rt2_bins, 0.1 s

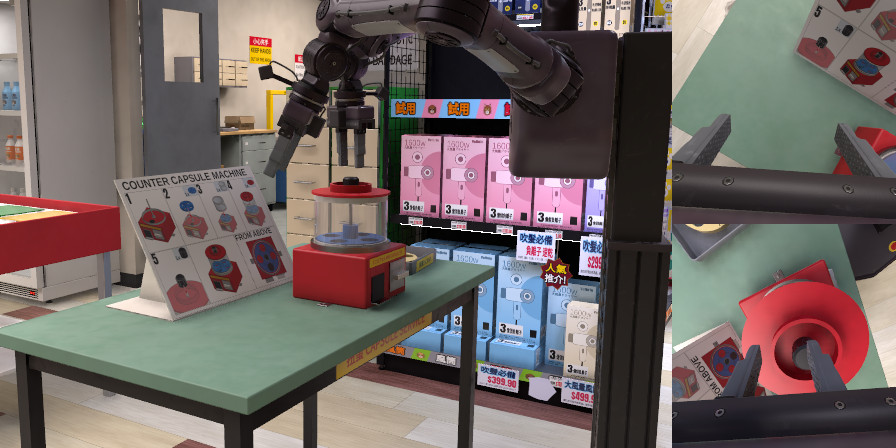R 477 -8 291, -2 -4 -100, -81 59 -1, 46. L 533 309 304, 42 7 -91, 17 -98 0, 106. Base. Camera 66 1577 420, 27 -95 -16, -96 -27 1

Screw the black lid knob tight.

0 132 113 130 123 131 140 149 128 128 128 128 128 128 10 128 128 128
